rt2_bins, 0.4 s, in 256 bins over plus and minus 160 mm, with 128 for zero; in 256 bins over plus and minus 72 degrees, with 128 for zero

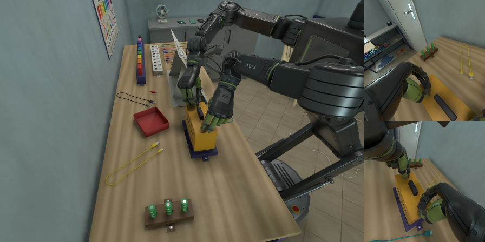R 512 -72 139, -21 25 -95, 75 66 0, 18, tips 17 30 124, 24 64 125, 6 63 124, -10 43 56, -22 42 51. L 508 67 140, 28 -10 -96, -34 -94 0, 18, tips 15 -30 124, 24 -64 126, 6 -63 125, -10 -43 56, -22 -42 51. Base. Camera 671 503 566, -13 -73 -67, -98 18 0

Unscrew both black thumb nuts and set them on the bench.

0 128 129 129 128 128 117 174 128 114 130 129 138 130 128 137 129 129 128 130 128 127 129 129 128 128 128 128 90 172 127 141 131 129 118 129 128 118 130 128 129 130 128 128 128 128 128 128
